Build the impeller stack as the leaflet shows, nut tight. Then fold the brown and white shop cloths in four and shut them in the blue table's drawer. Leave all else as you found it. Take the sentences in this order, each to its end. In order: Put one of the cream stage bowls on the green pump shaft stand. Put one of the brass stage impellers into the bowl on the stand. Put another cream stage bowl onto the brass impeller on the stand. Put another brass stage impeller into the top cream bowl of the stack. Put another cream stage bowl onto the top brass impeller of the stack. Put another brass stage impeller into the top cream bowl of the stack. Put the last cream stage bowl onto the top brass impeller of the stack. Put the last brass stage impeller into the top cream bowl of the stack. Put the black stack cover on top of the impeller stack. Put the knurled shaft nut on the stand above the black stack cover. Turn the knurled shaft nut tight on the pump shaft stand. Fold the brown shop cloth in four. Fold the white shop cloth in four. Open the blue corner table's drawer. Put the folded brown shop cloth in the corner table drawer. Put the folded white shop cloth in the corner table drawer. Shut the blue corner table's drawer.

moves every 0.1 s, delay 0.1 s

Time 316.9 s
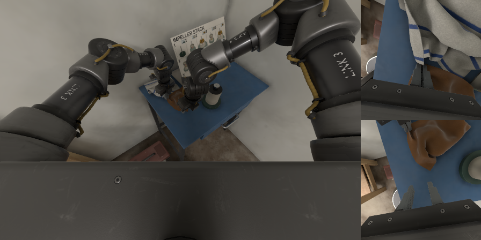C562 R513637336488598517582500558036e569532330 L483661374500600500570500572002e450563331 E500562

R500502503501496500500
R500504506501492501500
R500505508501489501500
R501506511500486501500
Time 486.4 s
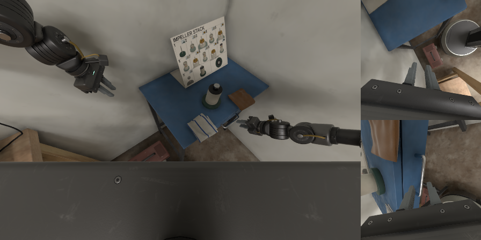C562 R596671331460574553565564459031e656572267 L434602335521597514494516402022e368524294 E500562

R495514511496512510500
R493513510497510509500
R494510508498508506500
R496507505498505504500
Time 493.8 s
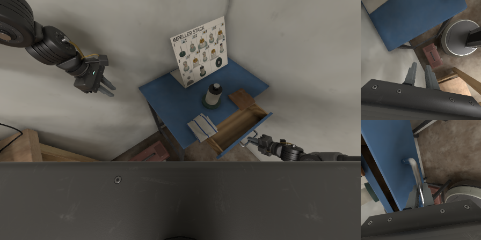C563 R612684309459570558541571443012e658576254 L433602335521597514493516401022e367524293 E500562

R508497484
R505497488
hold
hold
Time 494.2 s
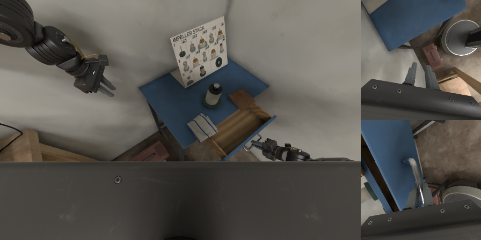C563 R616684303459571558542571443012e659575252 L433602335521597514493516402022e367524293 E500562

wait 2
R499497495
R501497494
R502497492
R502497492
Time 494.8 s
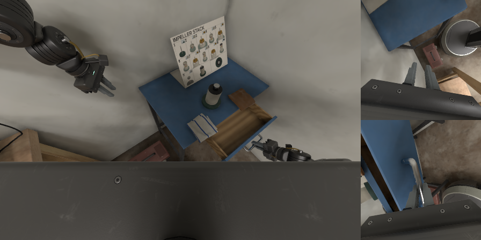C563 R616684303459571558542571443012e659575251 L433602335521597514493516401022e367524293 E500562

R502497492
R502497492
R502497491
R502497491
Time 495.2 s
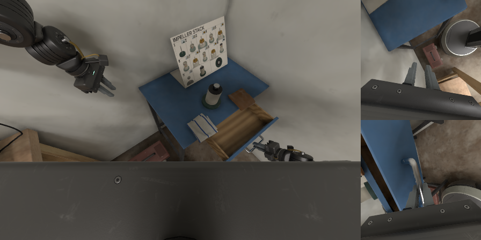C563 R618684300459571558542570443012e659574250 L433602335521597514493516401022e367524293 E500562

R502497492
R502497492
R502497492
R502497491
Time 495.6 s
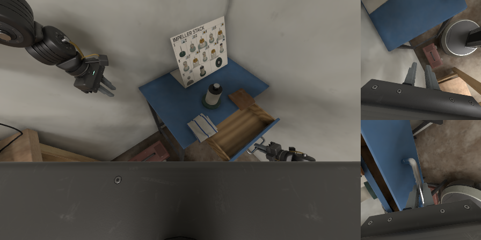C563 R619684299460571558542570443012e660574249 L433602335521597514493516401022e367524293 E500562

R502497492
R502497492
R502497492
R502497491
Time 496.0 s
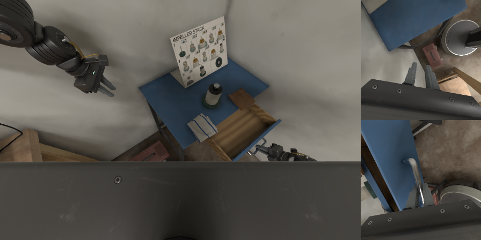C563 R620684297460571558542571443012e660573248 L433602335521597514493516402022e367524293 E500562

R502497491
R502497491
R502497491
R502497491
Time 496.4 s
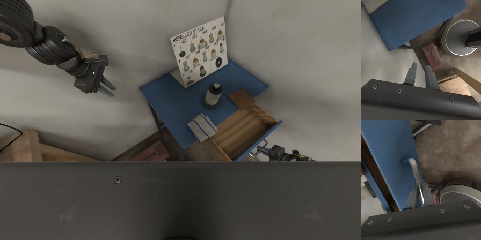C563 R622684295460571558542571443012e660573247 L433602335521597514493516401022e367524293 E500562

R502497491
R502497491
R502497491
R502497491
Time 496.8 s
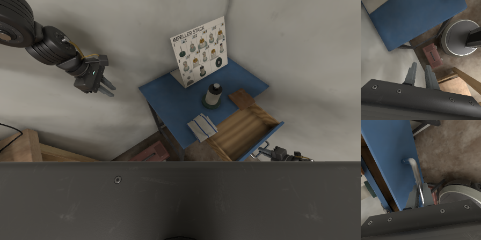C563 R623684293460571558542571443012e660573246 L433602335521597514493516401022e367524293 E500562

R502497491
R502497491
R502497491
R502497491
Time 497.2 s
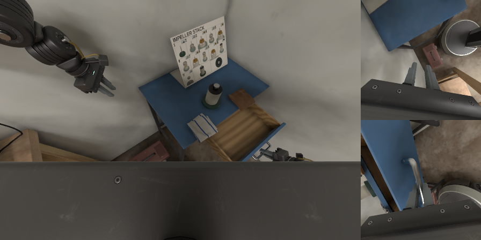C563 R625684291460571558542571443012e660572245 L433602335521597514493516401022e367524293 E500562

R502497491
R502497491
R501497491
R501497492
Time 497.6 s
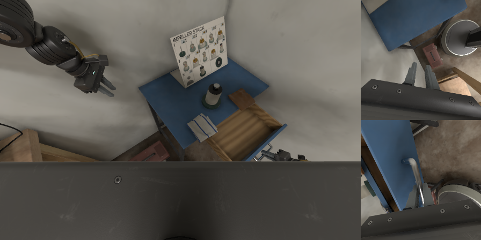C563 R626684289460571558542571443012e661572245 L433602335521597514493516401022e367524293 E500562

R501497492
hold
hold
hold
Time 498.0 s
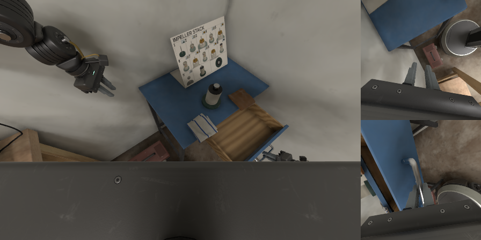C563 R627684287460571558542571443012e661572244 L433602335521597514493516401022e367524293 E500562

R499499499500500500500
hold
hold
hold
R500500500
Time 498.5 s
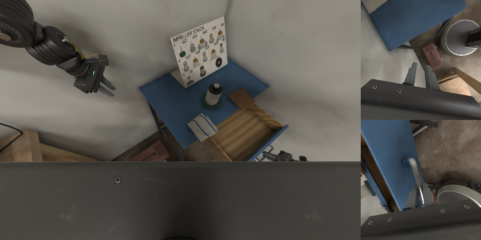C563 R628684287460571558542571443012e661572245 L434602335521597514494516402022e367524294 E500562

hold
hold
hold
R500500500500500500522
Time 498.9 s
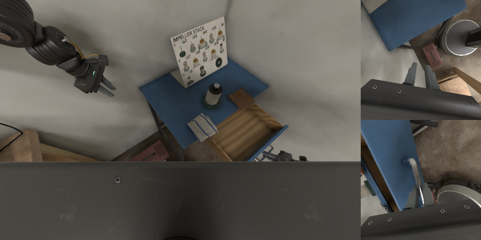C562 R628684287460571558542571443012e661572245 L434602335521597514494516402022e368524294 E500562

hold
hold
hold
hold
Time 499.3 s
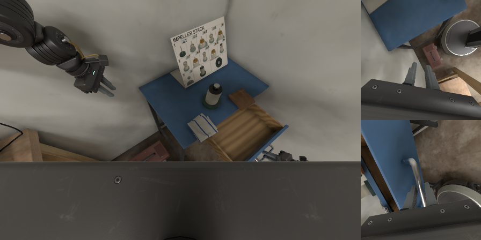C562 R628684287460571558542571443033e661572245 L434602335521597514494516402022e368524294 E500562

hold
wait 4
R501494495
R503488491499501501500
R506479488499501502500
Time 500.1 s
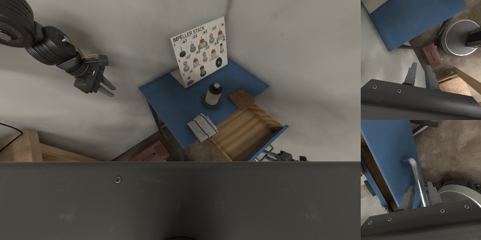C563 R628683287459571558542571443034e661572244 L434602335521597514494516402022e367524294 E500562

R508471491
R509461497501500501500
R508456504502500502500
R505455514503500502500
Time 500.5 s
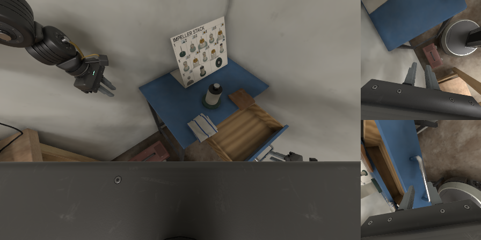C562 R631670284459570558540571442034e664557236 L434602335521597514494516402022e367524294 E500562

R502460524503500503500
R499467536504499503500
R498474544505499504500
R497480549505500504500
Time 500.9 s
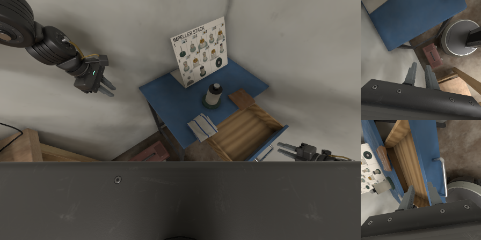C562 R632656292457566561537575445034e664549232 L434602335521597514494516402022e368524294 E500562

R496484552505500504500
R493489553506500504500
R490494553506500504500
R486500553505501503500
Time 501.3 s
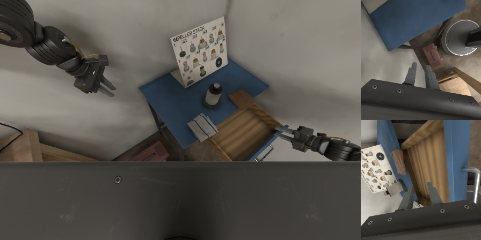C562 R630650312453559565533581451034e664552236 L434602335521597514494516402022e368524294 E500562

R483504552505501503500
R479508550505500503500
R479509548504500503500
R480509544504500503500e490524534
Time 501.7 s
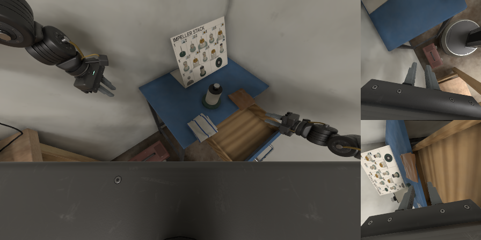C563 R624651333450552569529585457034e662563247 L434602335521597514494516402022e368524294 E500562

R484507538503501502500
R488505527502501501500
R492503517
R496501508501500500500
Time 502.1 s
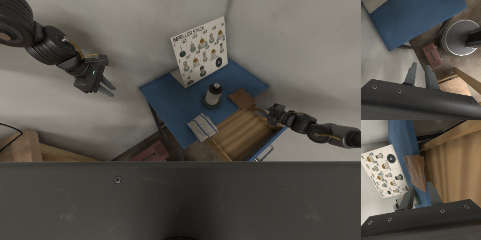C563 R617654348449548572526588460034e659571259 L434602335521597514494516402022e368524293 E500562

R499500503501500500500
hold
hold
hold
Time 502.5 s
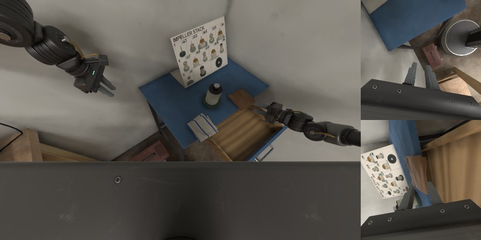C562 R616654351449547572526588461034e658573260 L434602335521597514494516402022e368524294 E500562

R500500499
R500501499
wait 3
R500501500500500500506
R499503501
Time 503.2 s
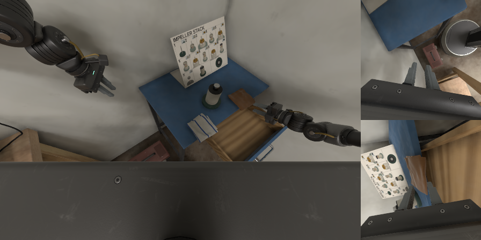C563 R617655351449547572526588461034e658573260 L434602335521597514494516402022e368524294 E500562

R498506503
R497509506
R496511508
R495510509
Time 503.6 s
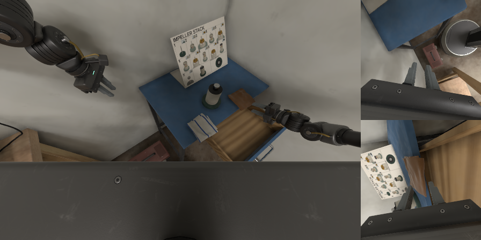C562 R616657352449547572526588461040e657575262 L434602335521597514494516402022e368524294 E500562

R494507509
R494504510
R493503511
R493502511
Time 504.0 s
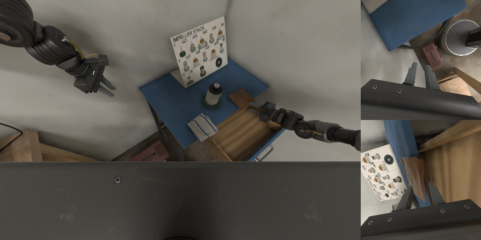C562 R613660356449547572526588461040e655578265 L434602335521597514494516402022e368524294 E500562

R493501509
R495500507
R497500505
R498500503
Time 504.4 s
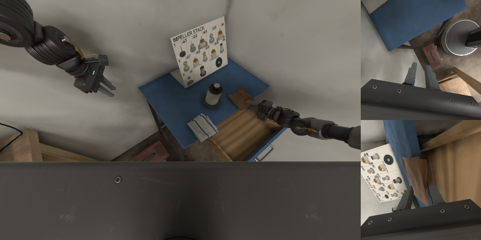C563 R611661360449547572526588461040e653580268 L434602335521597514494516402022e368524294 E500562

hold
R499500501
hold
R500500500
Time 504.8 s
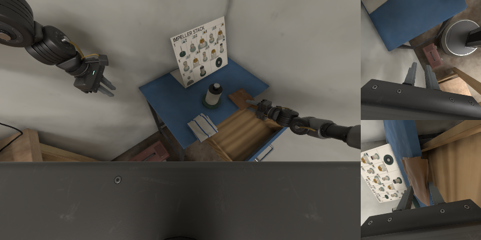C562 R611661360449547572526588461040e653580269 L434602335521597514494516402022e368524294 E500562

hold
hold
R500500500500500500493
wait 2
R499500500500500500493
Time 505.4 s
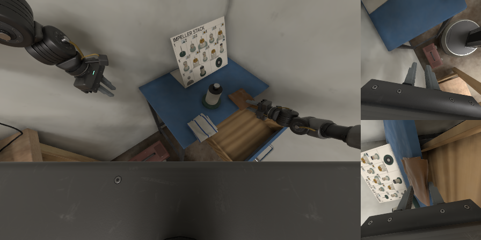C562 R611661360449547572526588461033e653580269 L434602335521597514494516402022e368524294 E500562

hold
R500500499500500500493
hold
R500500500500500500493
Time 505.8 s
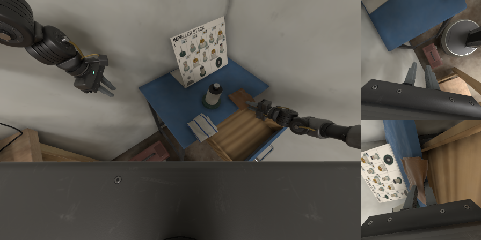C562 R611661360449547572526588461019e653580269 L434602335521597514494516402022e368524294 E500562

hold
R500499500500500500496
hold
R500500500500500500497
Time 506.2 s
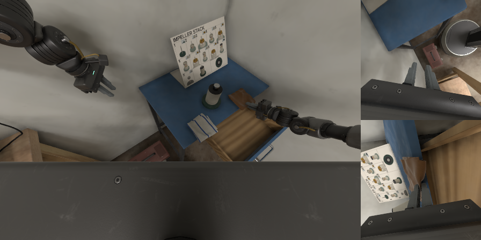C563 R611661360449547572526588461006e653580269 L434602335521597514494516402022e368524294 E500562

hold
hold
hold
hold
R500502499500500500504
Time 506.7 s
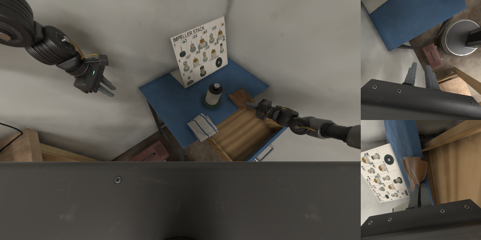C562 R611660361449546572526589461004e653580269 L434602335521597514494516402022e368524294 E500562

hold
hold
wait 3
R501501498498500499500
R502501495
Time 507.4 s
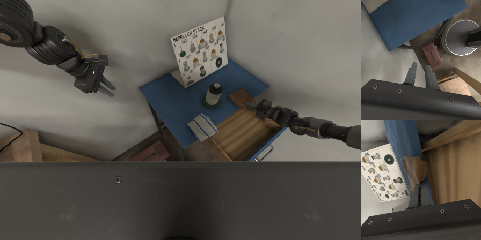C562 R611661360449546572526589462004e653580269 L434602335521597514494516402022e368524294 E500562

R503501491496500497500
R503501487495500496500
R504502484493500495500
R505504482492499494500
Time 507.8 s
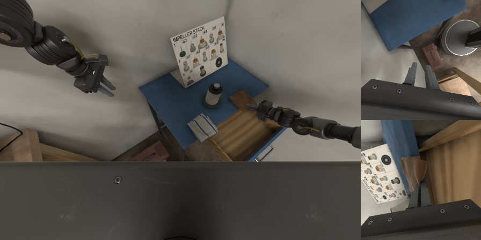C563 R611661357451551570529586458004e654578267 L434602335521597514494516402022e368524294 E500562

R506509481490499493500
R506513482488500492500
R505517484487500491500
R506518485486500490500
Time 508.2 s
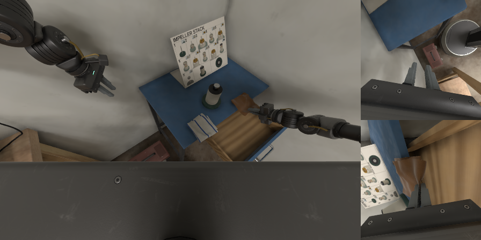C562 R613664350455564563536577447004e657573265 L434602335521597514494516402022e368524294 E500562

R505520486486499490500
R506520487486500490500
R507520487486500490500
R507519487486500490500
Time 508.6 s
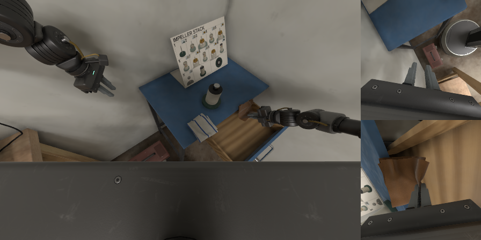C562 R616672344465580549545560434004e656572268 L434602335521597514494516402022e368524294 E500562

R508518487486499490500e492499519
R509517485486500490500e492499518
R511515484487500490500e492499517
R511514483487500491500
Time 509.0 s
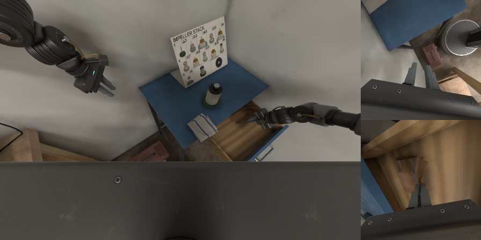C563 R619679339476591533552540425004e653572275 L434602335521597514494516402022e368524294 E500562

R513512483487500491500
R513510483487500491500
R511508483489499492500
R509506486491500493500
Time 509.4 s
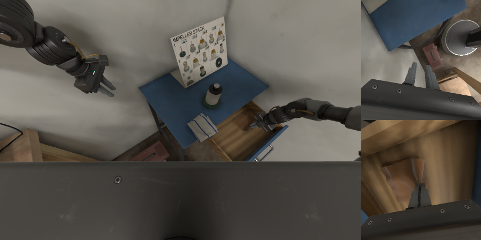C562 R624685332488598516556520419004e650573281 L434602335521597514494516402022e368524294 E500562

R507504489494500495500
R505502493496500497500
R503501496497500498500
hold
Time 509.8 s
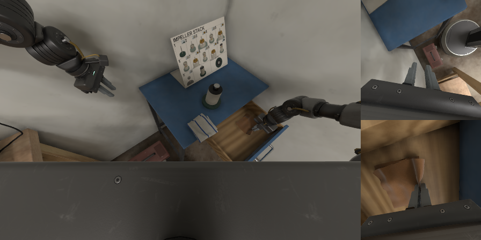C562 R627686327494600507557509418004e648573283 L434602335521597514494516402022e368524294 E500562

hold
hold
R500501500500500500536
hold
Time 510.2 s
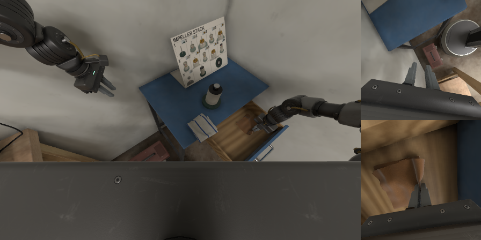C563 R627686327495600505557507418004e648573284 L434602335521597514494516402022e368524294 E500562

hold
hold
hold
hold
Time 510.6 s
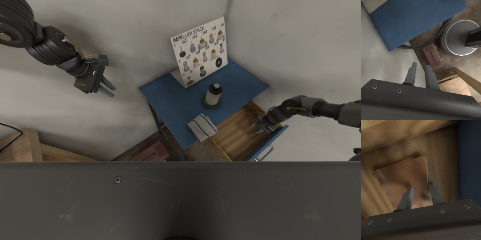C563 R627687327495600505557507418040e648573284 L434602335521597514494516402022e367524294 E500562

hold
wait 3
R503496497
R506491494501499500500
R507482490503499501500
